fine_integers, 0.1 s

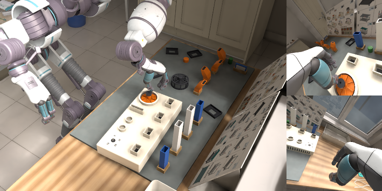R 500 -542 235, 0 0 -100, 96 -26 0, 28, tips 21 34 153, 29 82 154, 6 83 154. L 693 -79 121, 1 0 -100, -48 -88 0, 26, tips 22 -42 150, 33 -88 154, 10 -89 155. Base. Camera 1240 -1025 1077, -40 62 -68, 83 55 1
49960,-54202,23509,-24963,-19045,37,2798,2134,3405,15275,2935,8223,15414,566,8262,15431,69331,-7938,12069,-30450,7723,-100,2583,2170,-4234,15009,3346,-8843,15436,951,-8873,15482,0,0,0

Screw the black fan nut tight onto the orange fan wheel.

50071,-54353,23384,-24949,-19038,27,2791,2202,3344,15272,2937,8217,15416,568,8326,15430,69061,-8579,11689,-30466,7802,-30,5904,2212,-777,15379,3344,-8829,15471,954,-8869,15486,20,8,4
